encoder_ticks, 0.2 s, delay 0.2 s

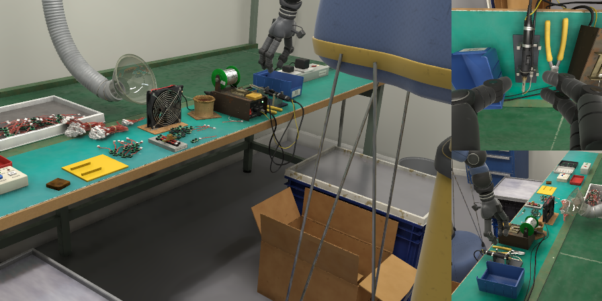R joints 90 61 -115 88 -53 -6 27, 810 -568 151, 22 0 -98, 0 100 0, 46, tips 0 -35 176, 15 33 178, -15 34 178. Torso joints 850. Camera -361 928 574, 63 -68 -37, -72 -69 4
3069,2742,738,3050,1440,1985,2351,46,0,-35,176,15,33,178,-15,34,178,850

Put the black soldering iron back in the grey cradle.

done
